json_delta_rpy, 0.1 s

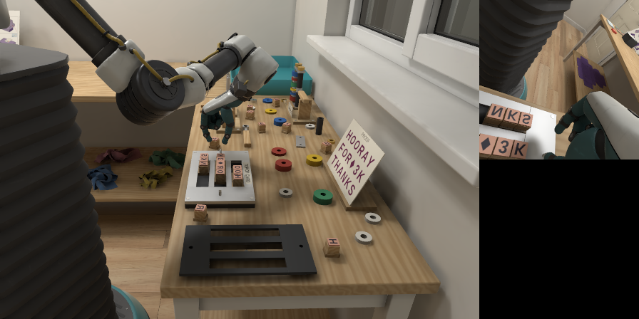R 372 -351 72, 0 1 -100, -20 98 1, 15, tips 15 25 125, 15 68 126, 6 43 74, -10 40 66, -21 39 59. Base. Camera -384 -811 473, 79 41 -46, 47 -88 2

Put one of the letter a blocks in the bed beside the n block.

{"arm": {"position": {"x": 20.9, "y": 14.7, "z": -1.1}, "rotation": {"roll": 0.1, "pitch": 0.1, "yaw": -2.0}}}
